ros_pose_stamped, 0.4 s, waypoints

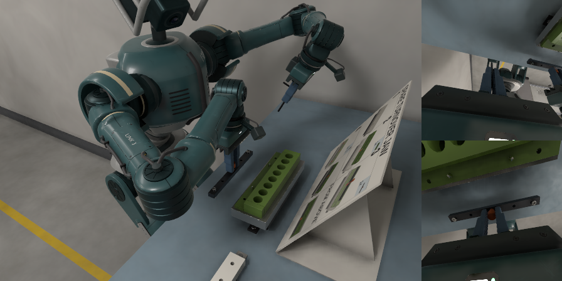R 285 -65 71, 0 -1 -100, 1 -100 1, 17. L 331 179 171, -43 1 -90, 0 -100 -1, 5. Base. Camera 629 -627 586, -49 68 -55, 83 55 -6
right_pose: {position: {x: 0.2849, y: -0.0655, z: 0.0714}, orientation: {x: 1.000, y: 0.004, z: 0.000, w: 0.004}}
right_gripper: {position: 0.0172}
left_pose: {position: {x: 0.3312, y: 0.1793, z: 0.1713}, orientation: {x: -0.975, y: -0.003, z: 0.222, w: 0.005}}
left_gripper: {position: 0.0046}
base: {forward: 0.0000, left: 0.0000, turn_left: 0.000}

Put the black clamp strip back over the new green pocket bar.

right_pose: {position: {x: 0.3160, y: -0.0644, z: 0.1295}, orientation: {x: 1.000, y: 0.004, z: 0.000, w: 0.004}}
right_gripper: {position: 0.0000}
left_pose: {position: {x: 0.3311, y: 0.1793, z: 0.1714}, orientation: {x: -0.975, y: -0.003, z: 0.222, w: 0.005}}
left_gripper: {position: 0.0000}
base: {forward: 0.0000, left: -0.0002, turn_left: 0.000}
